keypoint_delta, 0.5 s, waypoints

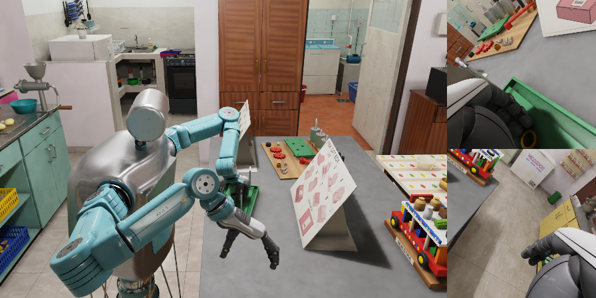R 54 572 658, 0 100 0, 98 0 -22, 96, tips 15 -12 123, 21 106 124, 4 106 125. L 72 814 1305, 2 100 0, -47 1 -88, 28, tips 15 -25 124, 24 -68 125, 6 -68 125. Base. Camera 854, 0 41 91, 100 1 0

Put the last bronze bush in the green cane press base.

R500500500t500500500i500500500m500500500 L528396545500500493499500508t500504501i500497500m500498500 B500500500
